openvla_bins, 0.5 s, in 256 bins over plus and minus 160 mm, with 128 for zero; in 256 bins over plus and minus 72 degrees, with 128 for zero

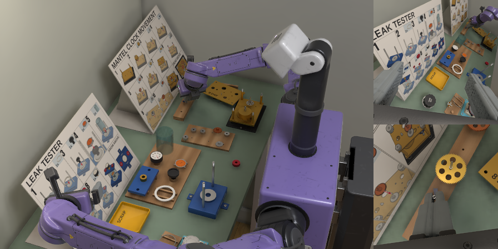R 2 -101 2256, -16 34 93, 94 -23 25, 3. L -264 164 1513, 2 -20 98, 98 -17 -6, 94. Base. Camera 1461, 0 -75 -66

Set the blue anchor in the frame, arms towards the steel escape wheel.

128 104 107 128 128 128 1 128 128 128 128 128 128 255 128 128 128
